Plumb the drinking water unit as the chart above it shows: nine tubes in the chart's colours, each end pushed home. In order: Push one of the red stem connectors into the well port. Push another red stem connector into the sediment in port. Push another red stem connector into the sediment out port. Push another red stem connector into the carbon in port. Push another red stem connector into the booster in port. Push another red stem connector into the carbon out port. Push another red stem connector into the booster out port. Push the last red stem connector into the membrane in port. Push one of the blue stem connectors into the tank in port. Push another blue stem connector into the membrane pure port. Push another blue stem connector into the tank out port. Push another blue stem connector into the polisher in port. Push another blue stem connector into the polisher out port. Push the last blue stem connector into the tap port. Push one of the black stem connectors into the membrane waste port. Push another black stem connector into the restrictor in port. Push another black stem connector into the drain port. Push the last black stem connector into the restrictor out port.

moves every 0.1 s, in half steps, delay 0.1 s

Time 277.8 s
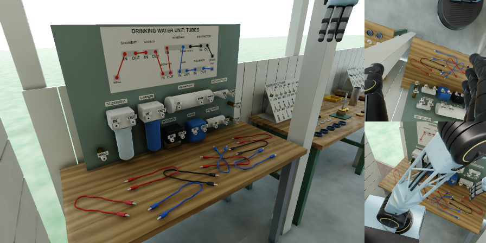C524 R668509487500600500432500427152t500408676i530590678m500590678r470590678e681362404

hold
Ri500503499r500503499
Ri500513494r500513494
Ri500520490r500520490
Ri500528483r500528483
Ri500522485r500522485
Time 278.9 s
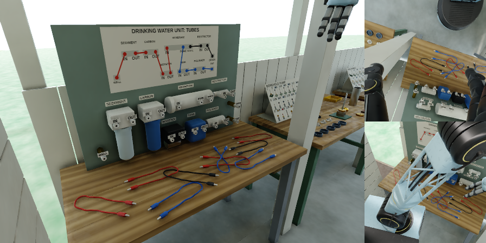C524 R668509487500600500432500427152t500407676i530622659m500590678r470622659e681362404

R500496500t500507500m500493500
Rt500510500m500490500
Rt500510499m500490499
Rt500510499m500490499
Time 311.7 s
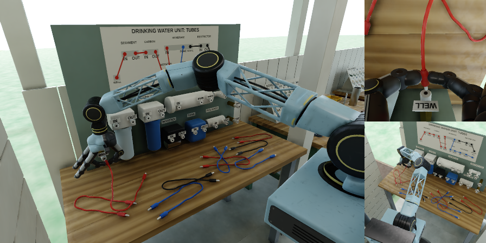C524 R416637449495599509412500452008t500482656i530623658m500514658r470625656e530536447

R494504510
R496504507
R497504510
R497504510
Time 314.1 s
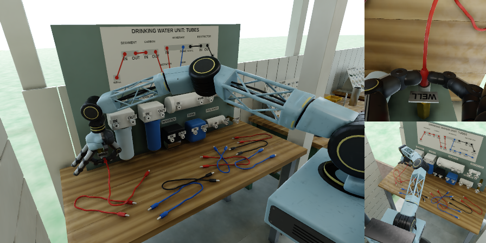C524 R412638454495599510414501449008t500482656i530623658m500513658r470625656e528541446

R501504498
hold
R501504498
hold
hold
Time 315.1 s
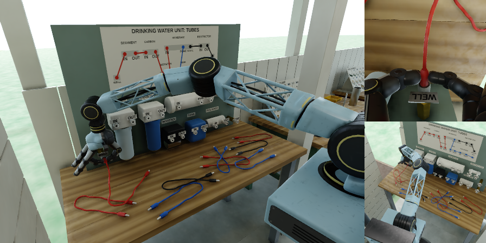C524 R412638454496599510414501449012t500480656i530623659m500515658r470625657e527541445

Rt500499500m500501500r500501499
Rt500495500m500505500
Rt500492502m500508501
Rt500492502i500501499m500508501r500501499
Rt500497501m500504501
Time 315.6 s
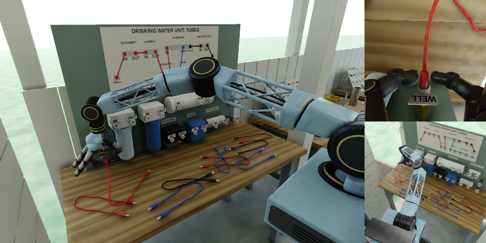C524 R412639453496599510414501449022t500475657i530623658m500521659r470624657e527541445

R501498503t500500501r500501499
Ri500502498m500500501
hold
hold
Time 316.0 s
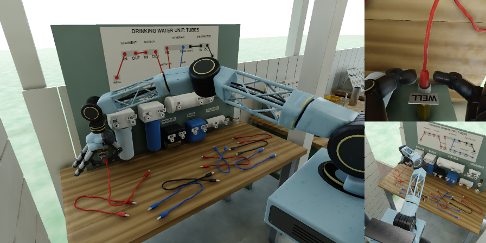C524 R412639454496599510414501449026t500474658i530622659m500523660r470623658e527541445

R502498497499496502500t500501500i500503497
R503494495501494503500
R503494495
R501498498500498500500
R499502497i500504496
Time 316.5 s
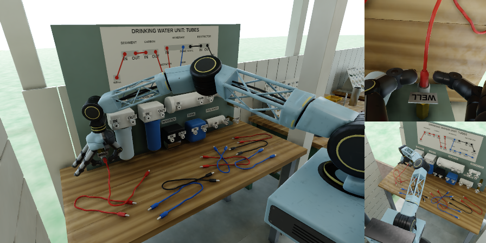C524 R413638453494599510415500447026t500474658i530622659m500523660r470623658e529540446

hold
hold
hold
R501500503
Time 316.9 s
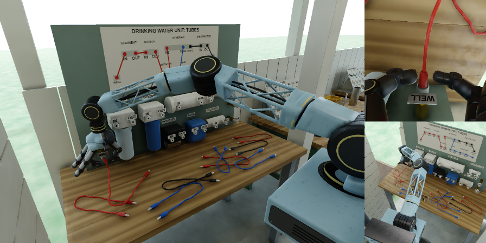C524 R413638452494599510416500446026t500474658i530622659m500523660r470623658e528540446

hold
hold
R502500501
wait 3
Rt500503500i500502498m500496500
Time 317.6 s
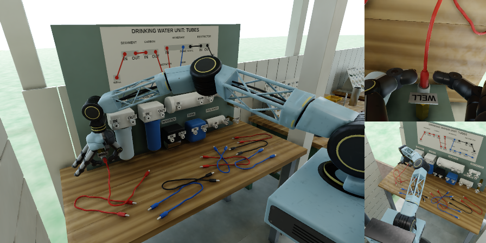C524 R413638453494599510416500446026t500474658i530622659m500523660r470623658e528540446

Rt500505500m500495500
Rm500495500
Rt500504500i500503497m500495500
Rt500503500m500495500
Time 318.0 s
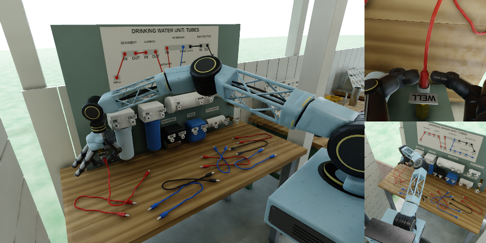C524 R413638453494599510416500446017t500478658i530621660m500519660r470623658e528540446

Rt500503500m500495500
Rt500498500m500498500
Rt500504497i500502498m500491495r500499500
Rt500511493i500499501m500482488r500496503
Rt500516490i500495504m500475483r500493506
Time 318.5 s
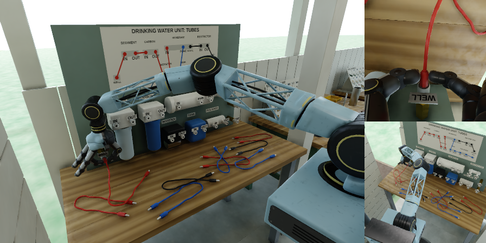C524 R413638453494599510416500446011t500480657i530620661m500514660r470621660e528540446

Ri500493505m500477485r500493505
R502498501t500516492i500493506m500476485r500495504
Ri500492505r500495503
Ri500493505r500494504
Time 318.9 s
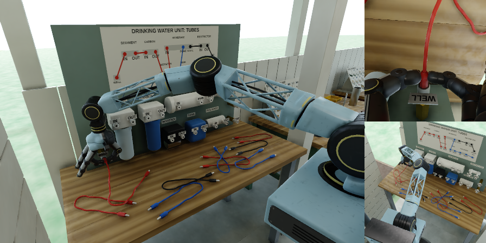C524 R413638453494599510416500446009t500481656i530613666m500513659r470612667e528540446

Ri500497502
Ri500502499r500494504
hold
R500498500
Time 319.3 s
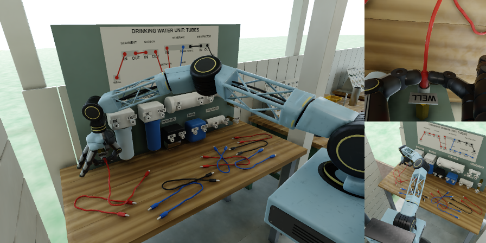C524 R413638453494599510416500446008t500482657i530607671m500514659r470605672e529540446

hold
Rr500500499
hold
R499498497r500499500
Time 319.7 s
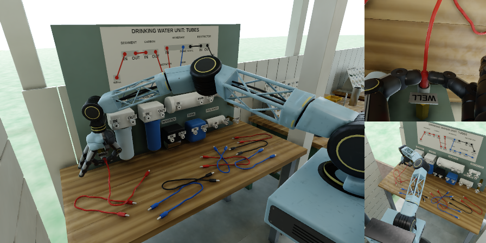C524 R413638453494599510416500446008t500482657i530608670m500514659r470603673e528540446

Rr500495502
Ri500506496r500508495
Ri500507495r500515490
Ri500507495
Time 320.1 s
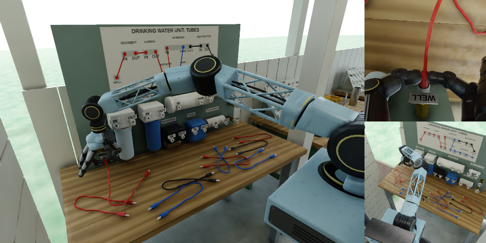C524 R413638453494599510415500447008t500482657i530610669m500514659r470605671e528540446

Ri500507495r500515489
Ri500506495r500511491
Ri500506495r500509493
hold
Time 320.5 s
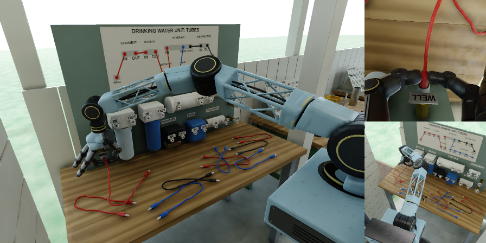C524 R413638453494599510416500447008t500482657i530617664m500514659r470624657e528540446

Ri500506495
hold
hold
R499498502
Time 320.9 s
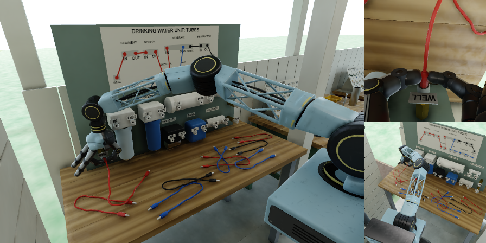C524 R413638453494599510415500447008t500482657i530623659m500514659r470626656e528540446

R497498505
R495498509
R494498510
R494498513500502500500
hold
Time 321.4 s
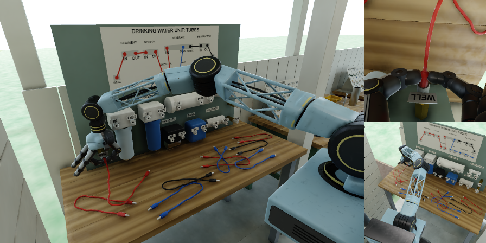C524 R412638453495599509416500446008t500482657i530623659m500513659r470626656e528540446

hold
R500498504
R504498498
R504498498
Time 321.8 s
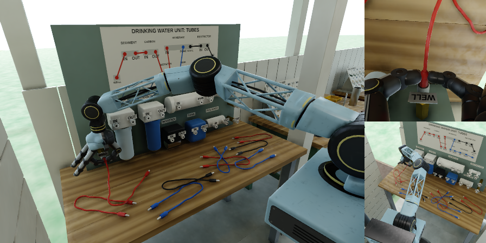C524 R412638453494599510415500447008t500482657i530623659m500513659r470626656e528540446

hold
hold
R502498497t500508496i500502498m500487493
Rt500500499i500501500m500499500
Rt500499500i500499500m500499500
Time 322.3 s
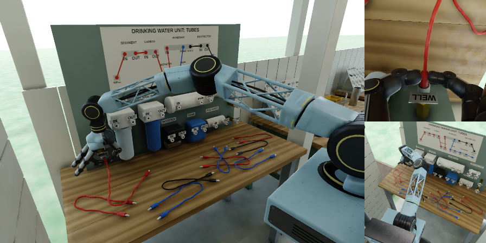C524 R413638453495599509415500447009t500482657i530623659m500514659r470626656e528539446

Ri500499500m500500499
R501500498t500500499i500500501m500500499
Rt500499499i500501500m500500499
Rt500495499i500501500m500504499
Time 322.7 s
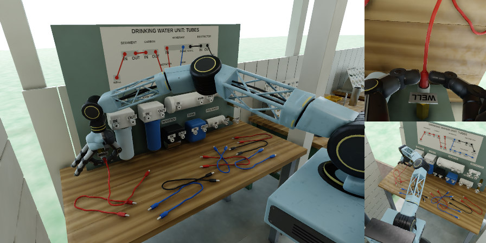C524 R413638453495599509415500447012t500480658i530622659m500516660r470626656e528539446

Rt500492501i500501499m500509500
Ri500501499r500499501
Rt500497501m500505501
R501500503t500501500i500504497m500501500
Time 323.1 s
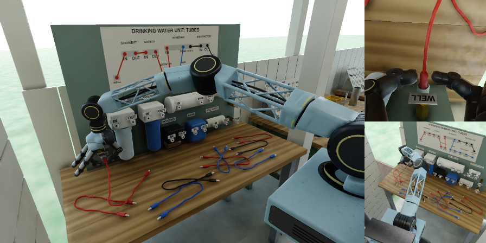C524 R413638452495599509415500447027t500473658i530622660m500523660r470626656e528539446

hold
Ri500502498
hold
hold
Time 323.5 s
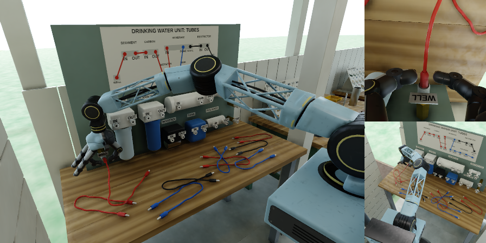C524 R413638453495599509415500447026t500474658i530625657m500524660r470625657e528539446

R511482486
R525468471
R547458468499508502500e543446521
R567468478499516502500e557446532
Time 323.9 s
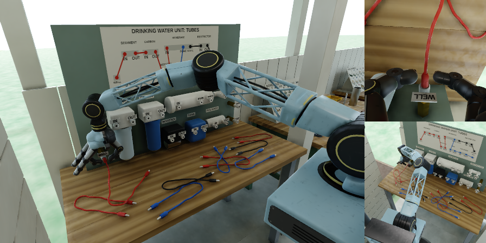C524 R416634449494599510415500447026t500475658i530625657m500524660r470625657e530535447

R582486503498526503500
R593502521495530504500
R598510531495534504500
R600508532495536504500e582456538
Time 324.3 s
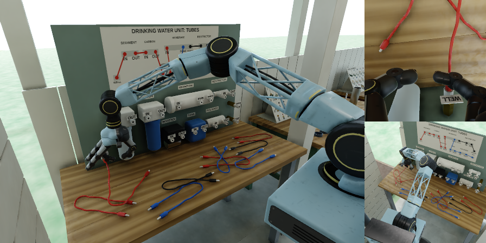C524 R433632450493599510407497464026t500475658i530625657m500524660r470625657e544524454

R597508529498538503500e576458529
R595520529499542502500e562466521
R577542528500544496500e527486509
R556560527502542489500e498508503
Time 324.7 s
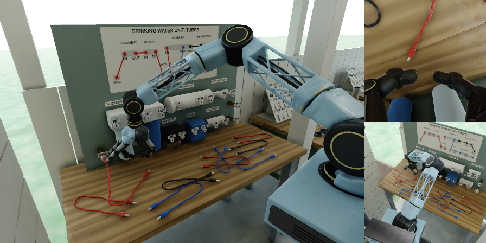C524 R453635456493599511401494491026t500475658i530625657m500524660r470625657e559515460

R531566519501528491500
R513554510501512494500
R505528503
R501510498500500500500
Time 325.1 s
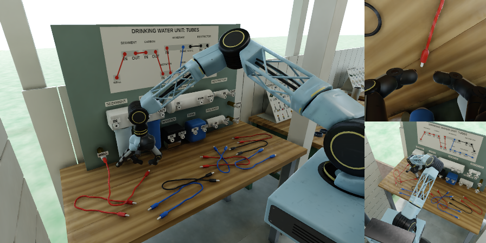C524 R459647459500599512400499508026t500475658i530625657m500524660r470625657e557518460

hold
R498500499500500500500
R498500499
R497512493500496500500
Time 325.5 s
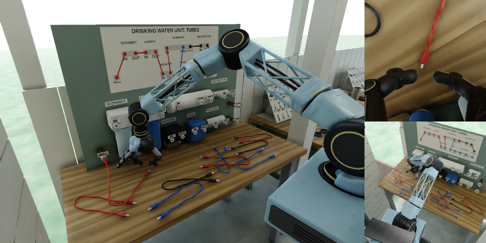C524 R458647459500599512400499508026t500475658i530625657m500524660r470625657e556519460

R497530486500488500500
R495548481501486498500e484532504
R496552484501488498500
R498548492
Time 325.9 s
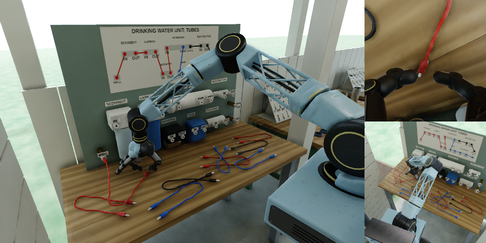C524 R457654456500599513400500501026t500475658i530625657m500524660r470625657e554522461

R499540497
R498528499
hold
Rm500500501
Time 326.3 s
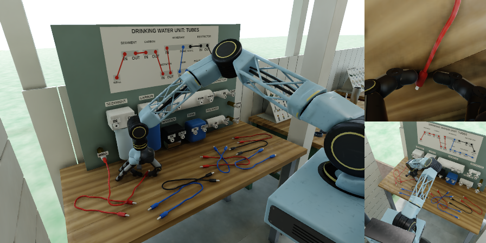C524 R457661456500599513400500500025t500475657i530625657m500523659r470625657e552527461

R502504501i500499501m500499500r500499501
Rt500502500i500495505m500496499r500497503
Rt500505498i500493506m500492497r500493506
Rt500510496i500493506m500484493r500492507
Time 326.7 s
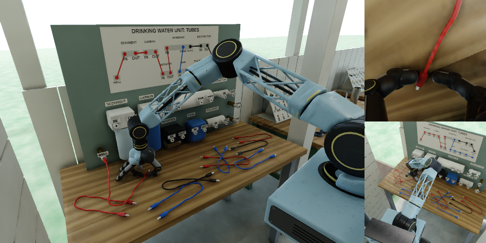C524 R457661456499599512400499500020t500476657i530624658m500520658r470622659e552527461

Rt500515493i500493506m500478488r500492506
Rt500514494i500493506m500481490r500492506
R503502502t500514494m500482491r500492505
Rt500514493i500493506m500481490r500492505
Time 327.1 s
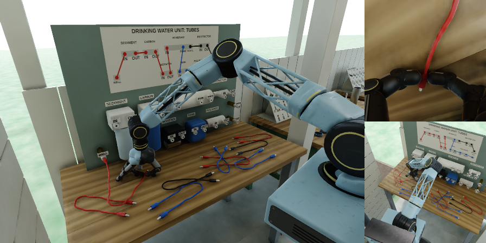C524 R457661456498599512400498499009t500482656i530623659m500514656r470614666e552527461

Rt500515493i500492506m500479489r500492505
Rt500515492i500491507m500478488r500492505
R504506500r500492505
hold
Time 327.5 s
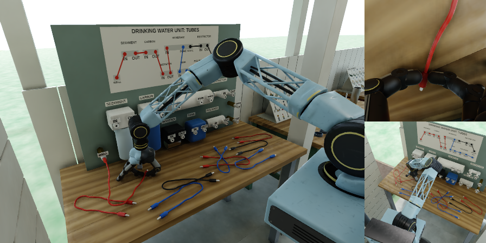C524 R457661456498599513400498499008t500483657i530620661m500514658r470610668e552526461

Ri500508492m500477486r500513490
Ri500513488r500514489
Ri500513487r500514489
Rt500515492i500504497r500511490
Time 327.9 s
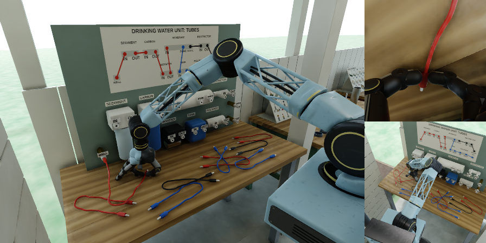C524 R457661456498599513400498500008t500483656i530628653m500514658r470620661e552526461

Ri500497503r500506495
R503504499i500494506r500502498
Rr500499501
hold
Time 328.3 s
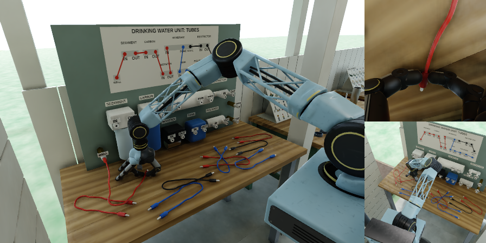C524 R457661456499599513400500500008t500483657i530624657m500514658r470626655e552527461

hold
Ri500505495
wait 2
R503474499
R501442498i500501499e517470499
R498410499500498500500i500499500
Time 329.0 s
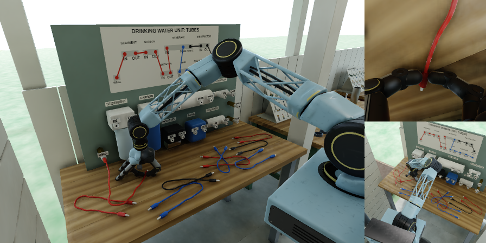C524 R457660456500599512400500500008t500483657i530626655m500514658r470626655e552526461

R498398499
R497390498e527442486
R495384497498498499500e527446486
R493382496498496499500e525448485
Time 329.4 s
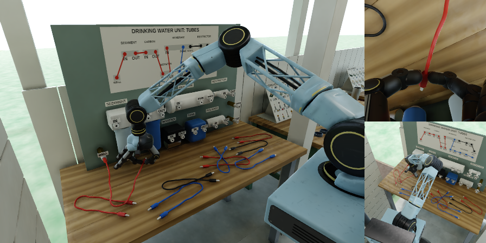C524 R457637455499599513400500498008t500483657i530621660m500514658r470626655e559512458

R490380494498492499500e521448480
R486382485499482497500e517454480
R477390477499470497500e511464481
R463414464500452500500e498482487
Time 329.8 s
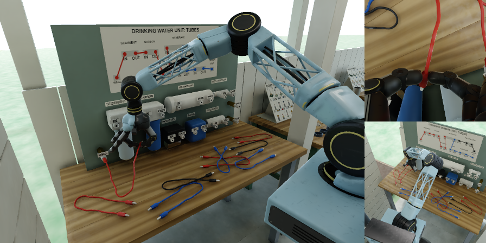C524 R455616454499599512400500492008t500483657i530620661m500514658r470626655e563504455

R452442464500438500500e484506495
R436464482501434498500e468530502
R422478509500440500500
R433490534500462500500
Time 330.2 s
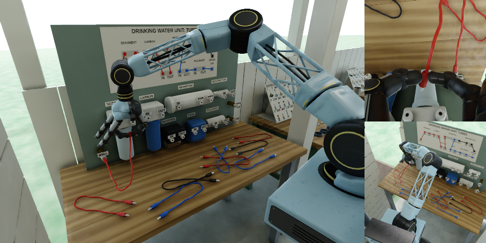C524 R446602448494599511411500454008t500483657i530620661m500514658r470626655e560504454

R454496542500482500500
R475498529
hold
hold
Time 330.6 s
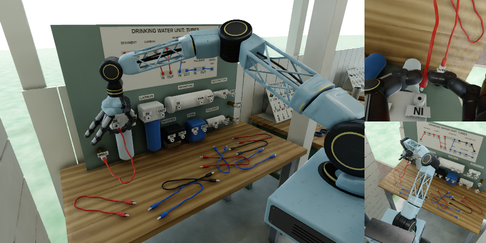C524 R435601454493599509421500439008t500483657i530620661m500514658r470626655e553511454

hold
hold
hold
R496500514501496503500
